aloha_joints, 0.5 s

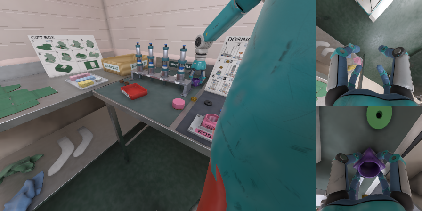R joints 52 92 -101 62 -53 51 -11, 307 -730 28, 0 0 -100, -93 37 0, 51, tips 0 -31 123, 32 0 124, 0 33 124, -32 0 123. L joints 73 64 -76 132 -97 81 -97, 334 217 137, 1 0 -100, -100 1 -1, 59, tips 0 36 123, 36 0 123, 0 -36 123, -36 0 123. Torso joints 489. Base. Head -54 34. Camera 128 -72 278, 48 -67 -57, -81 -58 0
[1.271, 1.117, -1.330, 2.301, -1.698, 1.422, -1.695, 0.47, 0.000, 0.036, 0.123, 0.036, 0.000, 0.123, 0.000, -0.036, 0.123, -0.036, 0.000, 0.123, 0.909, 1.606, -1.754, 1.090, -0.919, 0.887, -0.190, 0.40, 0.000, -0.031, 0.123, 0.032, 0.000, 0.124, 0.000, 0.033, 0.124, -0.032, 0.000, 0.123, 0.489, 0.000, 0.000, 0.000, -0.950, 0.602]

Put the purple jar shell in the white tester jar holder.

[1.271, 1.119, -1.330, 2.304, -1.698, 1.421, -1.694, 0.47, 0.000, 0.037, 0.123, 0.036, 0.000, 0.123, 0.000, -0.037, 0.123, -0.036, 0.000, 0.123, 1.050, 1.871, -1.722, 1.453, -1.119, 0.966, 0.019, 0.26, 0.000, -0.020, 0.119, 0.014, 0.000, 0.117, 0.000, 0.014, 0.117, -0.014, 0.000, 0.117, 0.489, 0.000, 0.000, 0.000, -0.950, 0.602]
